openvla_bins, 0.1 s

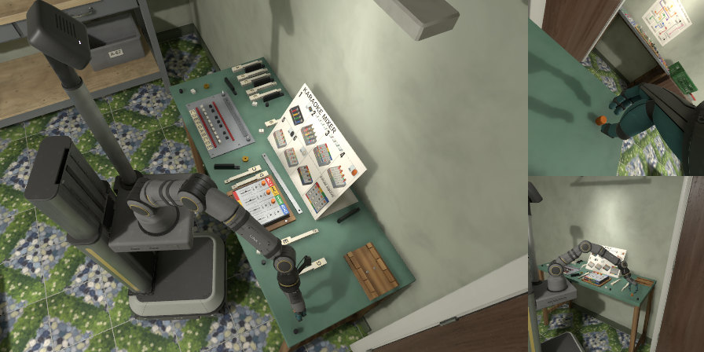R 104 418 1154, -1 51 86, 32 82 -48, 27, tips 12 20 105, 21 60 106, 5 59 106. Base. Camera 1247, 1 -51 -86

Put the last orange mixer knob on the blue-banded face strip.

128 131 133 128 128 128 87 128 128 128 128 128 128 128 128 128 128 128 128
